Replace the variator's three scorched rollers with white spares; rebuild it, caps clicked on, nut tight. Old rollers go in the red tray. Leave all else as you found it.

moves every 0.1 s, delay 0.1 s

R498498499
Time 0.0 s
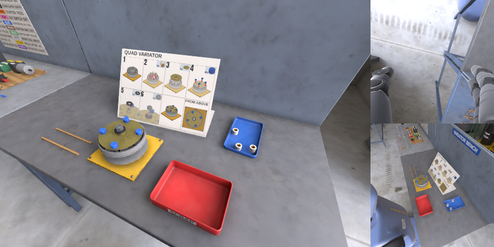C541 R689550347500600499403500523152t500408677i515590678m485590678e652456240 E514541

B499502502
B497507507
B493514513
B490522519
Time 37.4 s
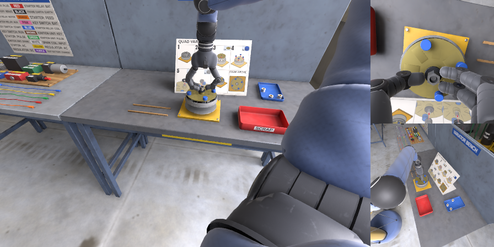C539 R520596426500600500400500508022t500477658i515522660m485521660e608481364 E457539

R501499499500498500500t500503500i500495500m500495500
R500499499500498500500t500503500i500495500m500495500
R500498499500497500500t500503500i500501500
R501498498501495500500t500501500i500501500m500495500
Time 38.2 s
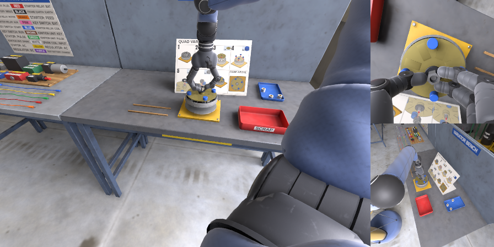C540 R521596426500600500401500483014t500479659i515519660m485514661e608480363 E457539

R501498498500456500500m500494499
R501498499501453500500t500504498i500497499m500497498
R501499499501452500500t500508496i500494497m500494496
R501499498500452500500t500511495i500491496m500491494
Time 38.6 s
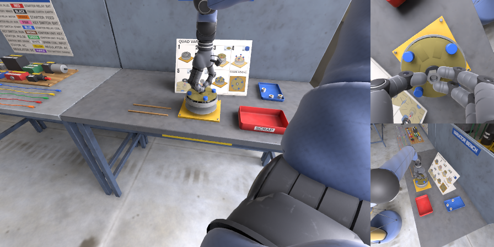C539 R520596426500600500433500425013t500480658i515518660m485513661e604475361 E457539

R501499499500452500500t500510495i500491496m500490494e489487495
R500499499501452500500
R500498499501452500500i500491496m500490495
R501498499501452500500
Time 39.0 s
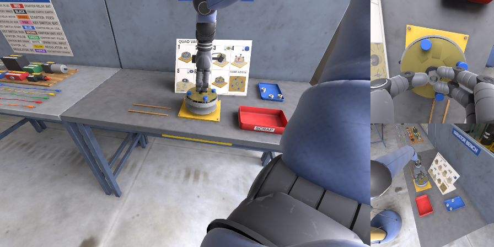C539 R520596426500600500500500400011t500482658i515517660m485512660e599468359 E457539

R501499499501451500500
R500498499501451500500
R500499499501450500500
R500499499500450500500
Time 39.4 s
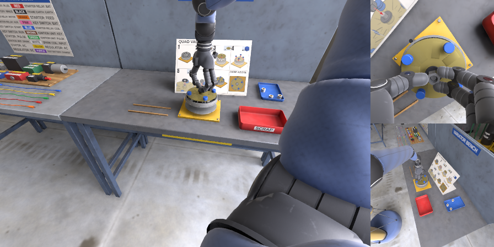C539 R520596426501600500568500427011t500482658i515517660m485512660e594462356 E457539

R500499499500449500500
R500499499500449501500
R501499499500450501500
R501499499501451500500
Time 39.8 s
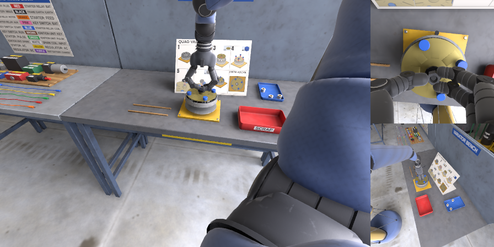C539 R519596426500600500600500494011t500482658i515517660m485512660e588456352 E457539

R500499499500458500500e497498500
R500498499500469500500e512511508
R500495499500483501500e517514508
R500491499e513511506
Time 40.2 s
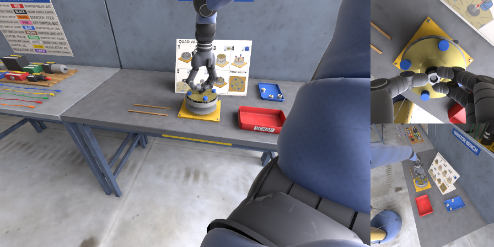C539 R520596425500600500588500548010t500482658i515517660m485511660e587455351 E457539

R499486499500499500500e513510505
R499484499t500508497m500493497e514512506
R500489498t500506498i500494496m500494498e509510505
Rt500507497i500493495m500493497
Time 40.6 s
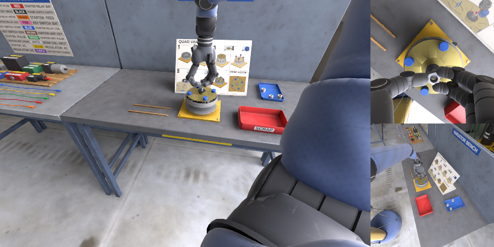C539 R520591426499600500587500550010t500482658i515517660m485511660e593459352 E457539

Rt500506498i500494496m500494497
hold
R499498499500501500500
R496494500500505500500e503509509
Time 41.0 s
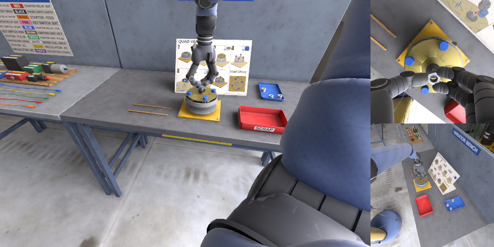C539 R520590425500600500587500550010t500482658i515517660m485511660e594459352 E457539

R491491503500512500500t500505498m500495498e505515515
R484495507500522500500e496516521
R477501510499530499500t500506497i500493496m500494497e485514524
R473504511499535499500t500507497m500493497
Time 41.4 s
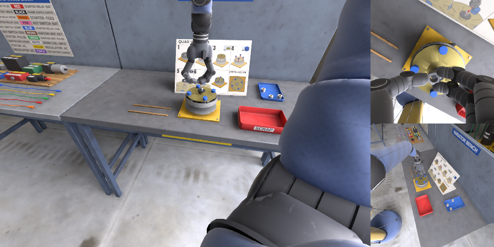C539 R514589428500600500596500526010t500482658i515517660m485512661e594463357 E457539

R472505511499536499500t500508496i500492495m500492496
R472505511500536499500
R472505511500537499500
R473504511500536500500
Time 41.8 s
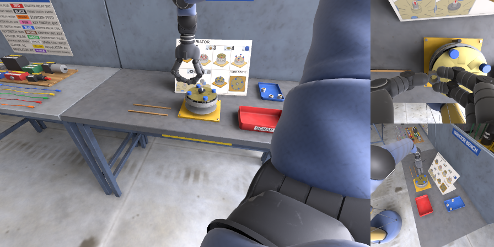C540 R502592433502600498596498472010t500482658i515517660m485511660e584467366 E457539

R473504511500536500500
R473505511500536499500
R472505512501537499500
R472505512501537499500
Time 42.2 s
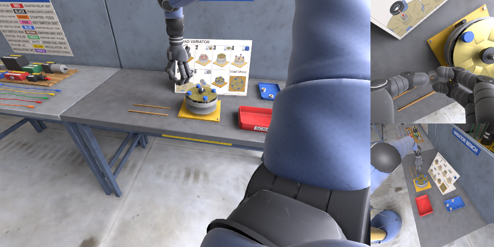C540 R490595439502600496566496425010t500482658i515517660m485511660e573472374 E457539

R473505511500536499500
R473505511500536498500e474518519
R473506511501536498500
R473508511501535499500
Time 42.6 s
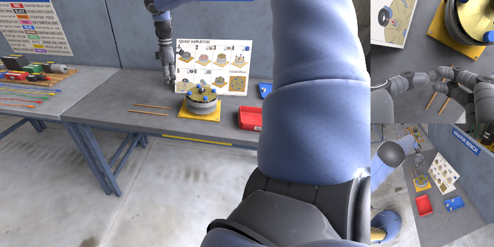C540 R478597444503600495516495401010t500482658i515517660m485511660e561478381 E457539

R474511510501534499500
R476518510501531498500
R478525509501529498500
R483531507500523499500
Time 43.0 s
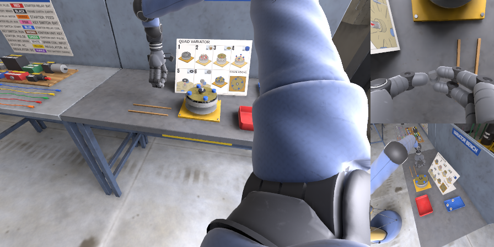C540 R466607450505600494461496408010t500482658i515517660m485511660e547487389 E457539

R488534504501516500500
R494533502501510500500
R497527499
R499518499501501501500e501518509
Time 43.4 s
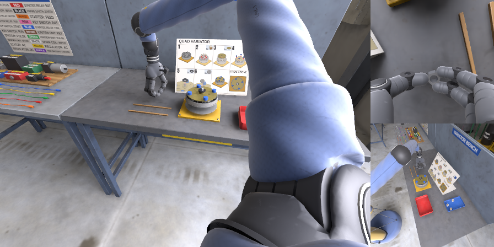C540 R463620452505600494446497416010t500482658i515517660m485511660e543494393 E457539

R500511498t500506498m500494498e502514507
Rt500505498i500493495m500496498
R500500498m500496499
hold
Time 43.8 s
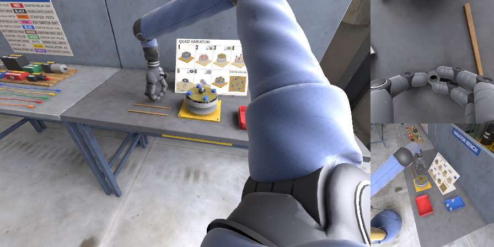C540 R462624452504600494446497416010t500482658i515517660m485511660e544498395 E457539

Rt500506498
Rt500505498i500494496
R500499499t500502500i500498499m500498500
Rt500499500i500501500m500501500
Rt500498500i500502500m500502500
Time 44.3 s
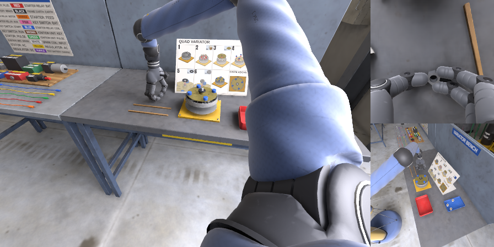C540 R462624452504600494446497416011t500481658i515517660m485511660e544498395 E457539

Rt500497500i500503500m500503500
Rt500496500i500504500m500505500
Rt500488502i500512500m500517501
Rt500481502i500518500m500520500
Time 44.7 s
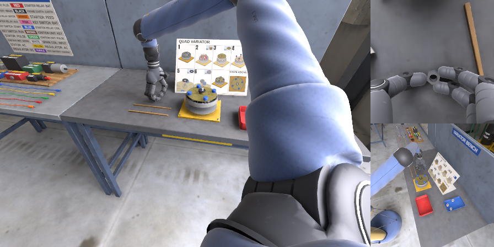C540 R462624452504600494446497416016t500478658i515520660m485513659e544498395 E457539

R500497498t500480502i500511500m500524500
R501491499t500483502
R502482499m500504500
R507469495t500503499i500499500m500496500
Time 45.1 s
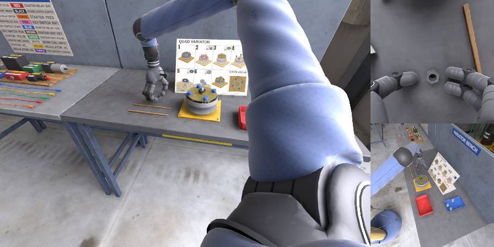C540 R462623452504600495446497416055t500458660i515534660m485537660e544498394 E457539

R513459491t500509499
R525459487t500510499
R535464483501500500500
R543471480501500501500e549493488
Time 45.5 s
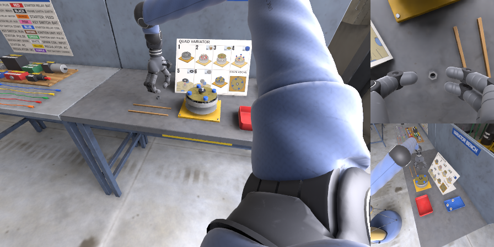C540 R471606448503600495446498416047t500464659i515533660m485534660e558488388 E457539

R547476478501500501500e554499488
R550481477501500500500e555502486
R550482476e554505485
R550482475500500500500
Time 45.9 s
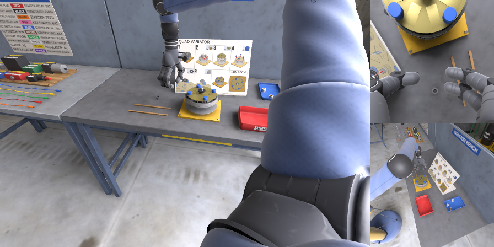C540 R488598440501600498446499416045t500465659i515533660m485533660e578487383 E457539

R549483476501500500500
R545487478
R540491481500500499500
R534497484500500499500e532513487
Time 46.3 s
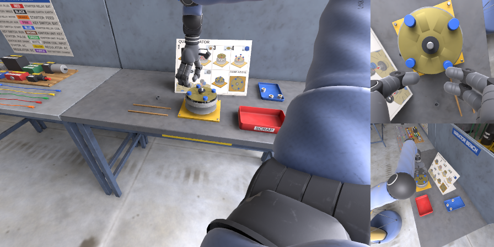C539 R509591431499600500446499416045t500465659i515533660m485533660e603492375 E457539

R523506488e519504489
R512510493e506496493
Re500496498
R501500498
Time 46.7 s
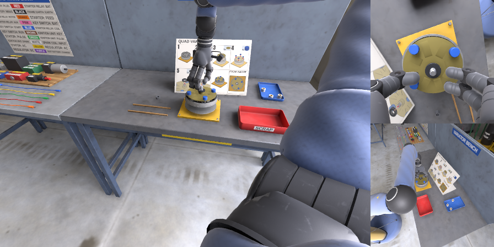C539 R520593426499600500446500416045t500465659i515533660m485533660e612494370 E457539

hold
hold
R500498499
hold
